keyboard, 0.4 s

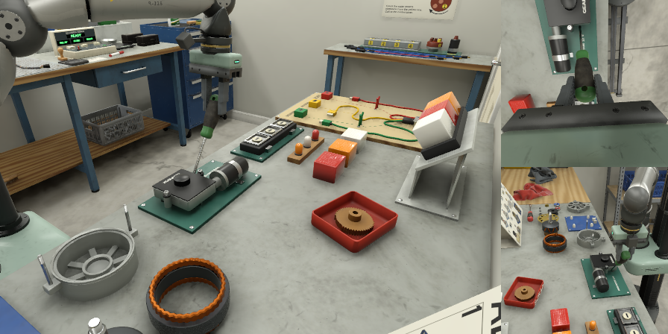R -82 248 733, -6 99 -9, -84 0 55, 33. Base. Camera 415, 0 48 88, 100 0 0

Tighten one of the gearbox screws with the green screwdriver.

> a19 r20 s29 k7 j4 x3
